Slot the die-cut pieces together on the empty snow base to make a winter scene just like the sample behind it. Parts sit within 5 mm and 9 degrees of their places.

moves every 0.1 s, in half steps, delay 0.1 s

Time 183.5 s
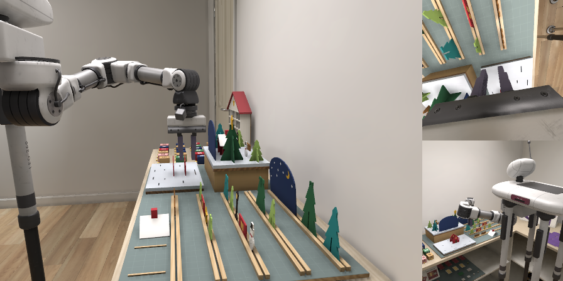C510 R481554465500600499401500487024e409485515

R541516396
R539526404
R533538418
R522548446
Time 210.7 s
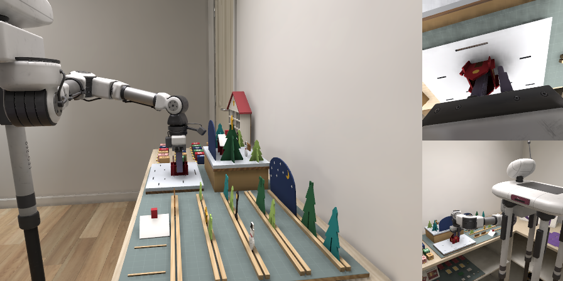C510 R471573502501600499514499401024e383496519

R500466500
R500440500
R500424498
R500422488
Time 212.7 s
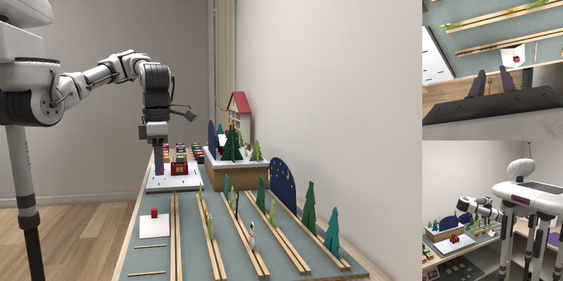C510 R467553428500600500516500401032e426480508

R495534416e590506445
R496544444
R498548472
R500542492
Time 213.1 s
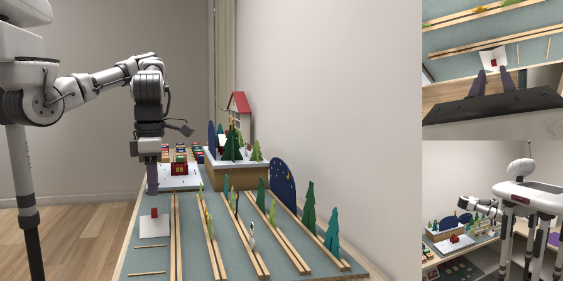C510 R466560411500600500516500401032e446484498

R500528500
R500518500
R500510500
hold
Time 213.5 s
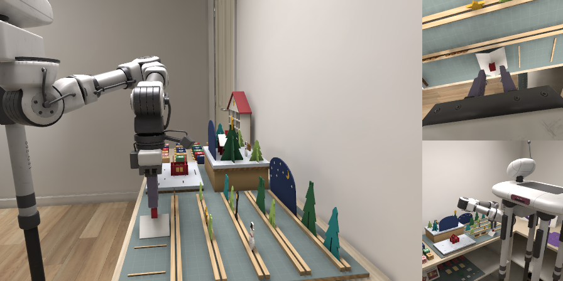C510 R466567410500600499516499401032e448487497

hold
hold
R500504500
R500508500500498500500
R500510500
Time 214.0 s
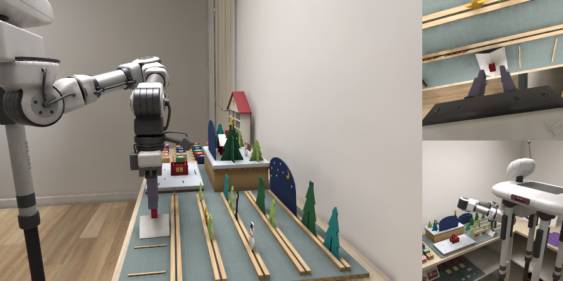C510 R466568410500600499516499401032e448487497

R502512500
R500512500
R500512498502498500500
R500512498
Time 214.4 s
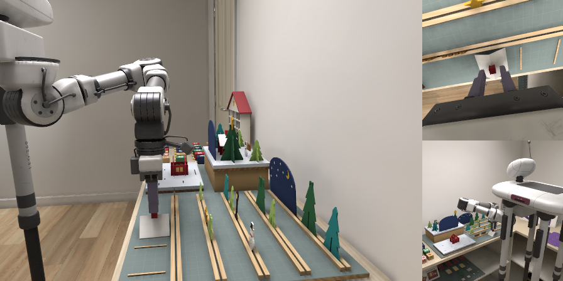C510 R466570410500600499517499401032e449488496

R502512500500500500500
R500512500
R500512500
R500510500
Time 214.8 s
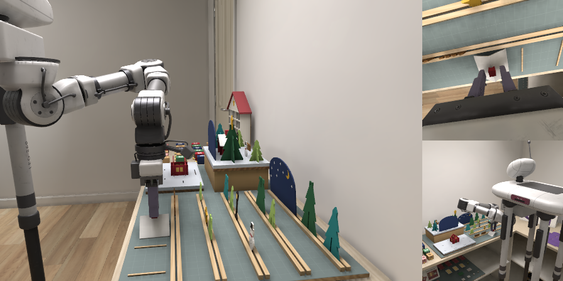C510 R466572410500600500517500401032e450489496

R500506500
hold
hold
R500500500500500500478
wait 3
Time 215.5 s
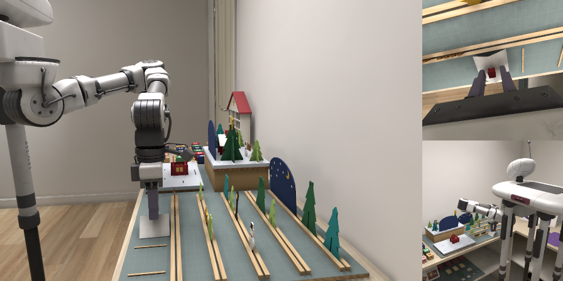C510 R466574410500600500517500401032e451490496

hold
hold
hold
hold
R500484500
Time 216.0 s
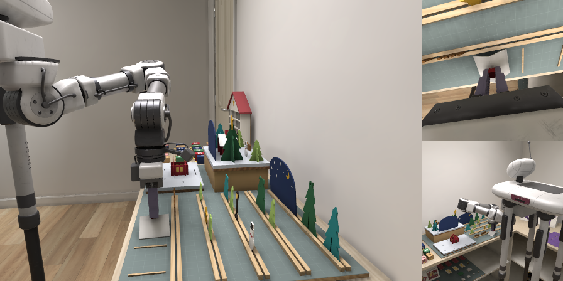C510 R466574410500600500517500401014e451490496

R500466504
R500444516
R502432534
R503434564
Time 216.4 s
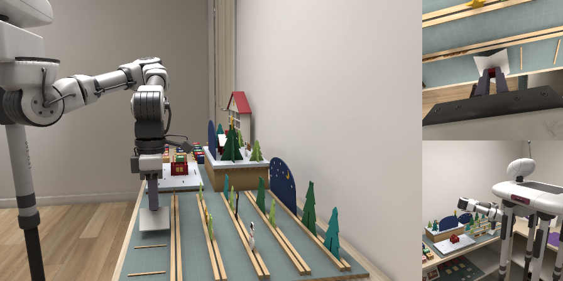C510 R466567411500600500517499401014e448487497

R503444588e398488561
R505458604e387500563
R505468608500502500500e384506555
R505476612e386510545
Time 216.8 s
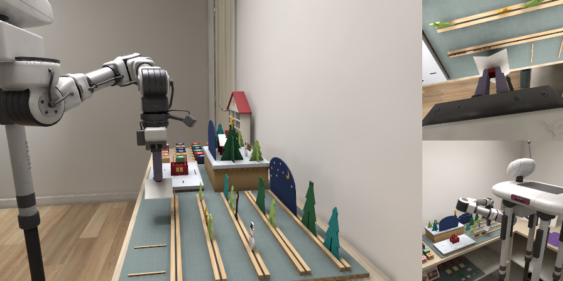C510 R467555427500600499517499401014e428483508

R505480612502502498500e390514535
R505482614
R505482614
R503482612500502500500
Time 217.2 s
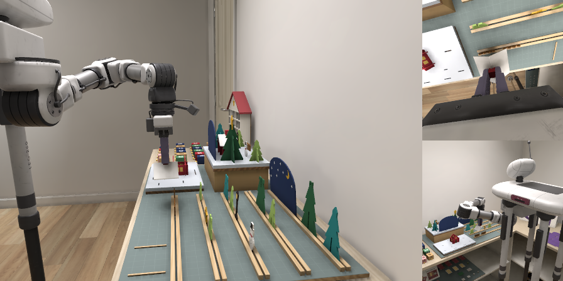C510 R468551450501600499515499401014e405486516

R503482612
R505482614
R505482614502502500500
R505484612
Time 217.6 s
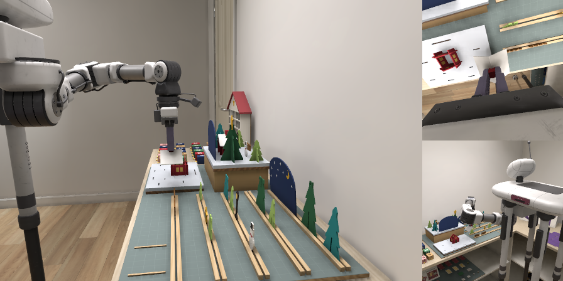C510 R469547473501600499515499401014e389489518

R505488612
R505496608
R505506600
R503524576
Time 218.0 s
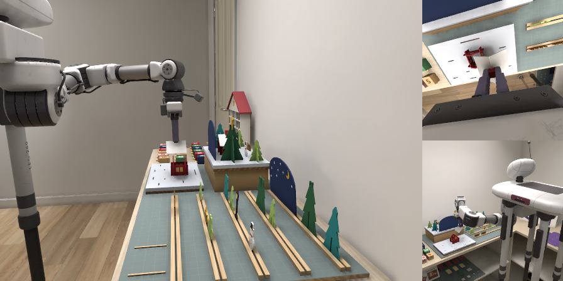C510 R470544496501600499514499401014e381491518

R502538550
R502542524
R500538508500502498500e496526504
R500526500e494524504
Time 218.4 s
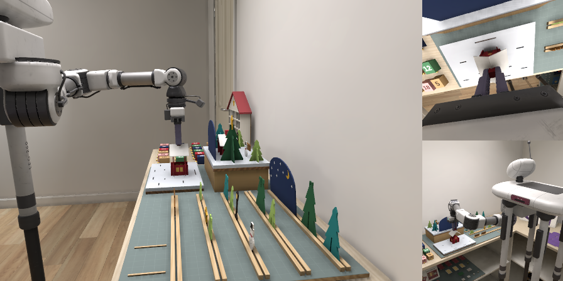C510 R470551508501600499514499401014e379495518

R500516498
R500510498
hold
R500502500
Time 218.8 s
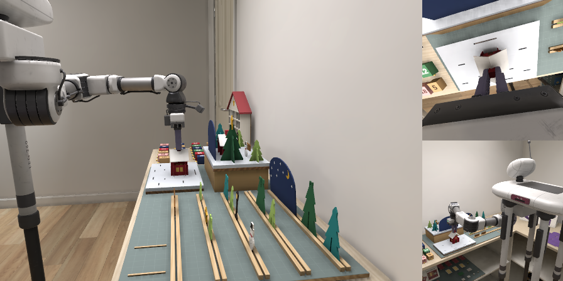C510 R470555508502600499513499401014e379498519

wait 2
R500502500
R500506502500498500500
R500510502
R500512500
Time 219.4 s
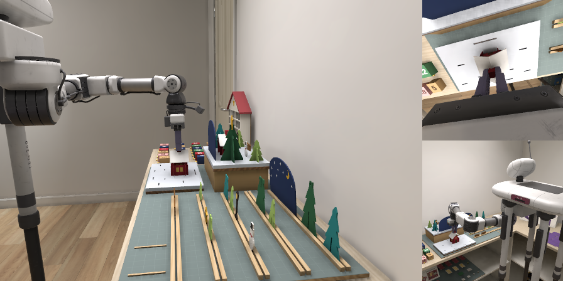C510 R470556508502600499513499401014e379498519

R500510500
R500508500
R500506500
R500506500
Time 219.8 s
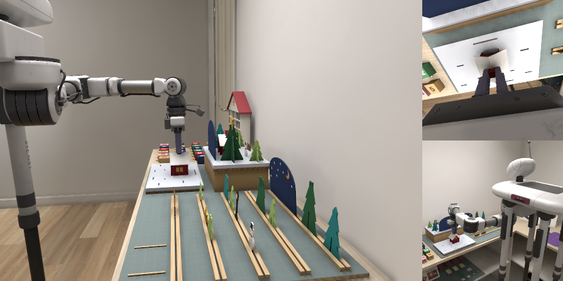C510 R470558508502600499514499401014e379499519

R500506500
R500506500
R500504500
R500504500
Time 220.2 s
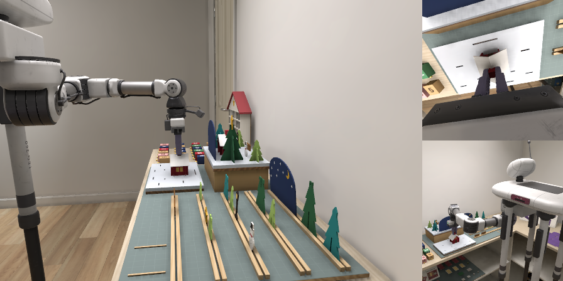C510 R470559508502600499514499401014e379500519

R500504500
hold
R500504500
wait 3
R500502500500500500511
hold
hold
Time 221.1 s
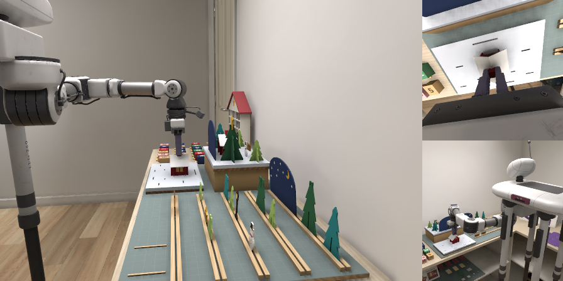C510 R470560508502600499514499401014e379500519

hold
hold
hold
hold
hold
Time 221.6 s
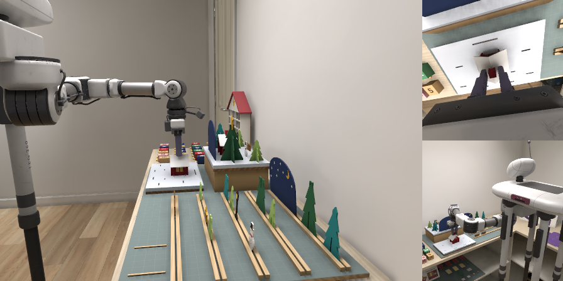C510 R470560508502600499514499401025e379500519

R500482500
R502464498
R506446486500504500500
R514442470500510500500
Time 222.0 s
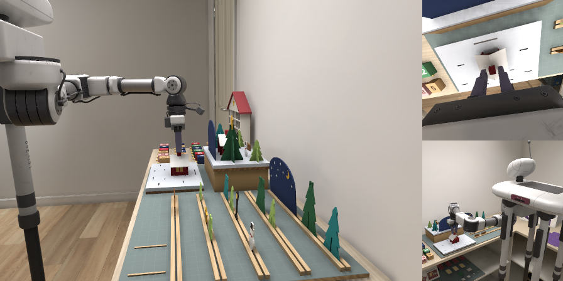C510 R470555508502600499514499401025e379499519

R528452444500520500500
R539468424500530502500
R545484414500538502500
R543494418500540500500
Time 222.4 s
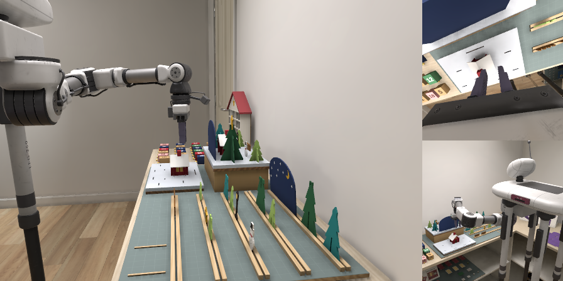C510 R476546496501600499497499400025e386493519

R539500424500540500500
R535500428500540500500
R533500432500542500500
R533500436500542500500
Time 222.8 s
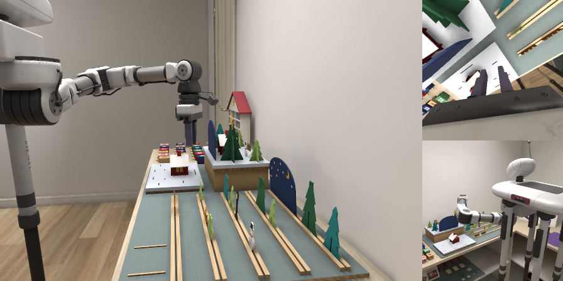C510 R484546480501600499469500405025e400492519

R533502438500540500500
R531502438500540500500
R531500438500540500500
R531500438500540500500
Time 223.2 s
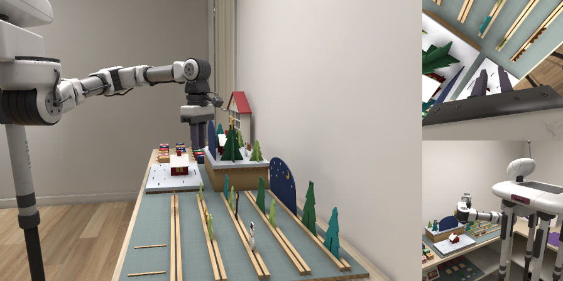C510 R491546467501600499443500418025e413493516

R531500438500540500500
R531502436500540500500
R531502436500540500500
R533502434500540500500
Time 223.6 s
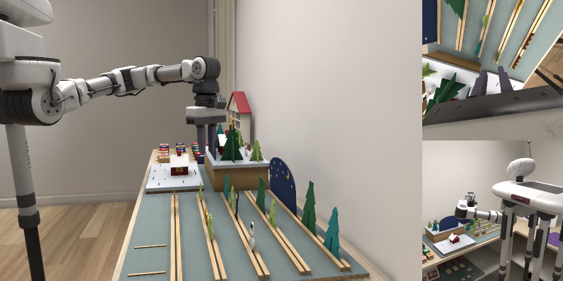C510 R497546456500600500424500435025e426493512

R535500432500540500500
R537500428500540500500e568510461
R539504422500542500500
R543508416500540500500
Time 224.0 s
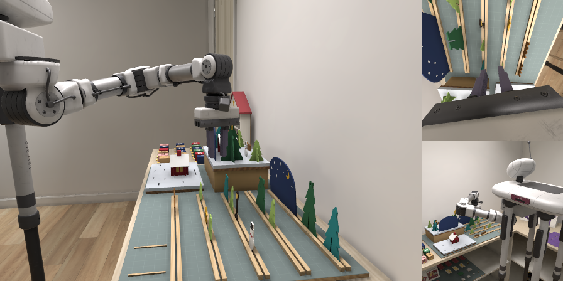C510 R505547439500600500407500463025e439494505

R545516414500534498500
R541528416500528498500
R530542440500518500500
R518552466
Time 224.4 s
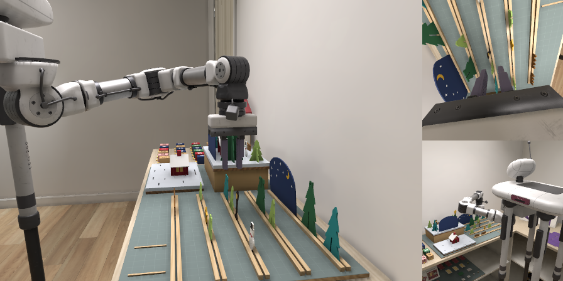C510 R513551422500600500401500485025e454496494

R508544488
R502532496
R500520500
R498512502
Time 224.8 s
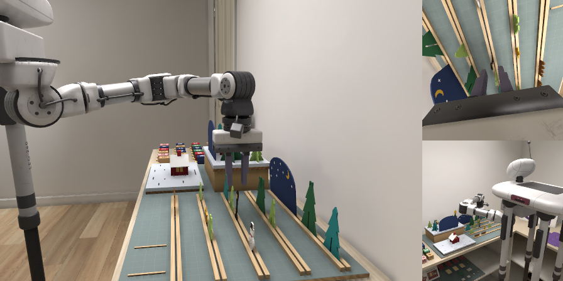C510 R515559419500600500401500486025e458500490

R500506500
R500502500
hold
hold
R500510500498500498500
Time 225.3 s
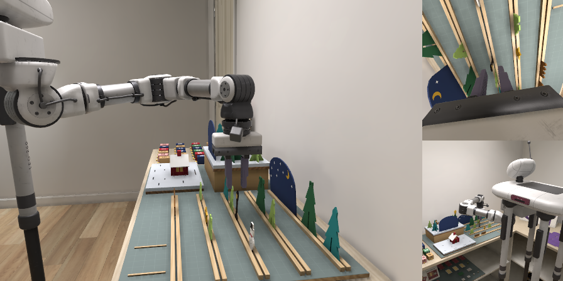C510 R515560419500600500401500486025e458501490

R500522500
R498532500
R498532500
R500528500
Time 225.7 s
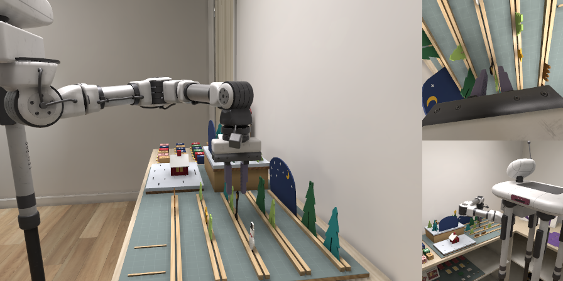C510 R515564419501600499401501486025e458503491

R502522500
R500518498
R500512500
hold
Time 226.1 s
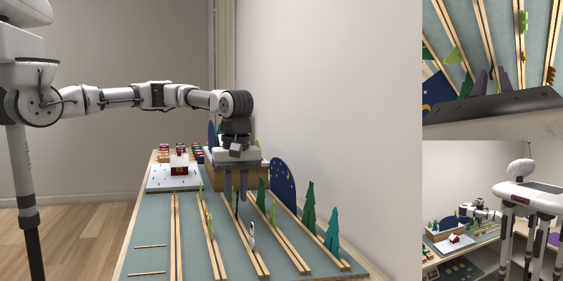C510 R515569419501600499401500486025e458505491

hold
R500500500500500500476
hold
hold
hold
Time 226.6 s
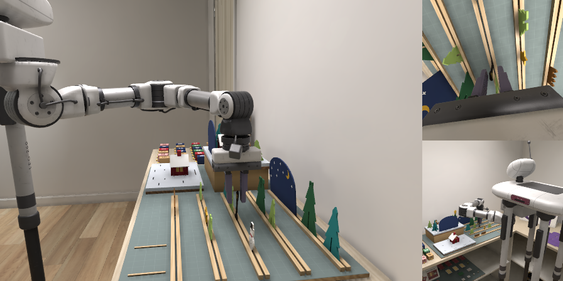C510 R515570419501600499401500486015e458506491

hold
hold
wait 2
R500484500
R498466502
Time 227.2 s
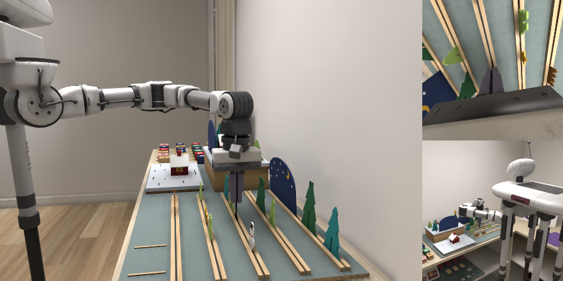C510 R515570419501600499401500486003e458506491

R488448514
R474444532
R458450556
R443464576e427488563
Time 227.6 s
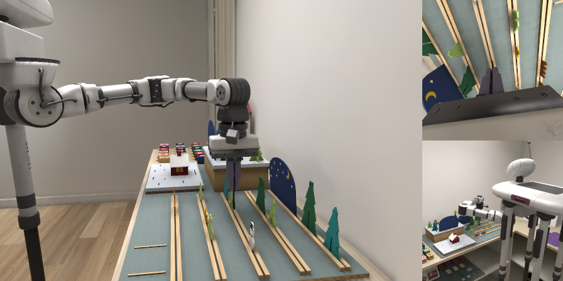C510 R512561422501600499401501486003e455501494

R433476589e413500569
R429484591e403498567
R429488591e400500559
R429490591e394500553
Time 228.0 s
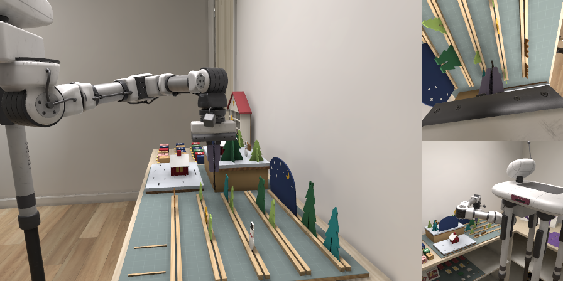C510 R499555439501600499401501486003e438499507

R431490591
R431490593
R429490591
R429490591
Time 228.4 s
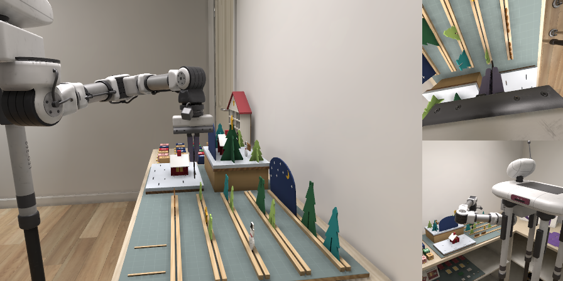C510 R485553458501600499401501486003e415500517

R431490591
R431492591
R431498589
R435508585500502500500
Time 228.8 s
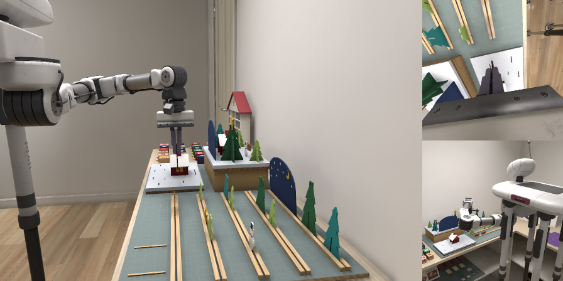C510 R471551477501600499401501486003e391501520

R449526566
R464540546
R482542524
R494536510
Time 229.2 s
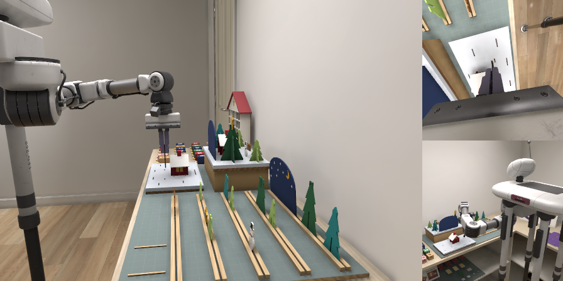C510 R460554490501600499401501487003e373505519

R500526500
R500518500
R500510500
R500506500
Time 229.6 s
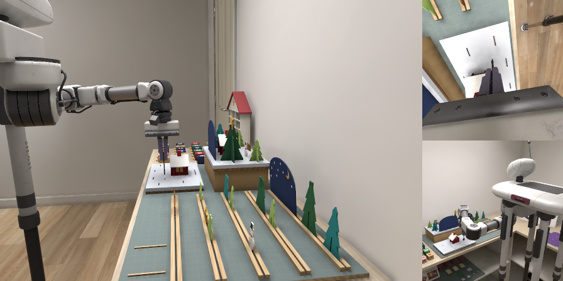C510 R459561492501600499401501487003e372508518

hold
hold
hold
R500502500
R502506500500498502500
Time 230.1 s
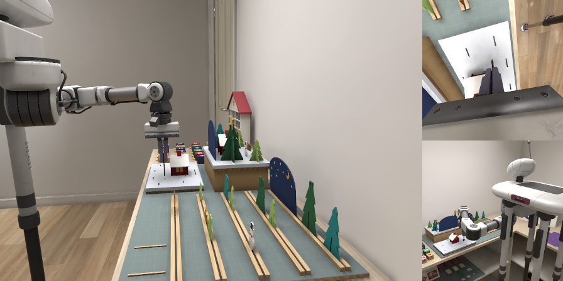C510 R459562492501600499401501487003e371509518

R502510500
R500510500
R500510500
R500508500
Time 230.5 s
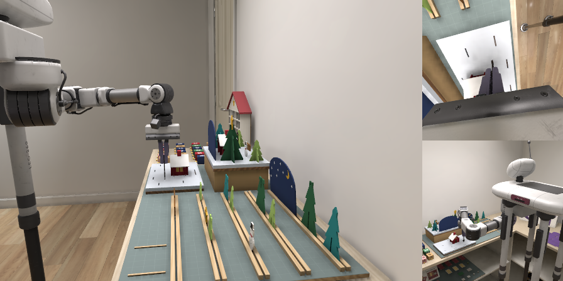C510 R459563492500600499401500486003e372509518

R500508500
R500506500
R500506500
R500506500
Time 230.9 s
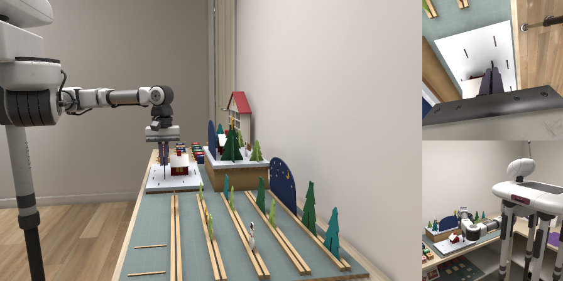C510 R459565492500600499401500486003e372510518

R500508500
R500508500
R500506500
R500506500e498514500
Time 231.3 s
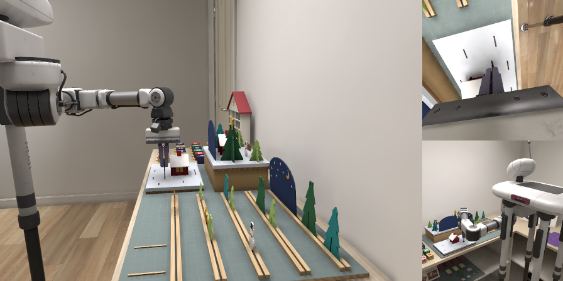C510 R459566492500600499401500486003e372510518

R500506500e500510500
hold
hold
hold
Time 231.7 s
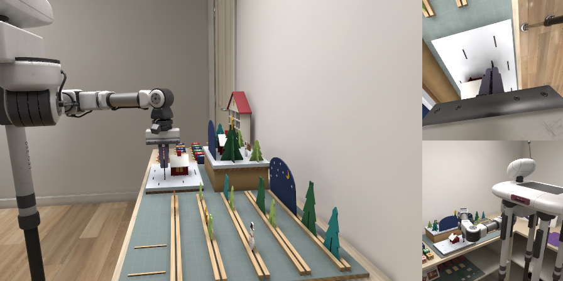C510 R459567492500600499401500486003e372512518

hold
R500500500500500500521
hold
hold
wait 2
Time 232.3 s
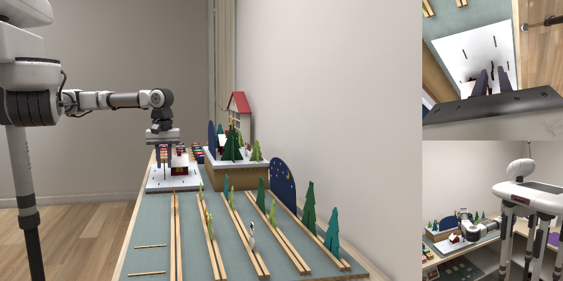C510 R459567492500600499401500486024e372512518

hold
hold
hold
hold
R500484500
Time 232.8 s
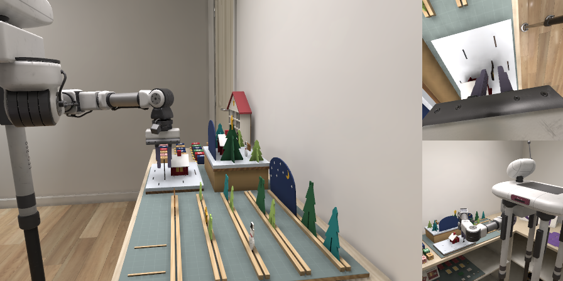C510 R459567492500600499401500486024e372512518

R500466500
R502446498
R506434492
R518438470
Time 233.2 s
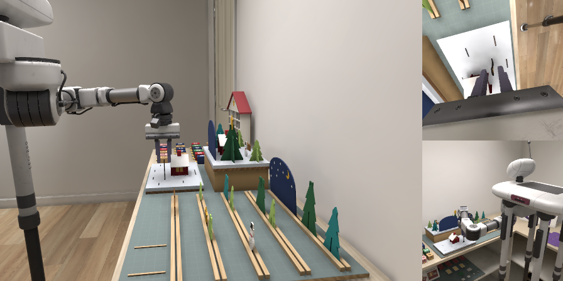C510 R459561492500600499401500486024e372508519

R532454444
R545472420
R551484408
R555494404
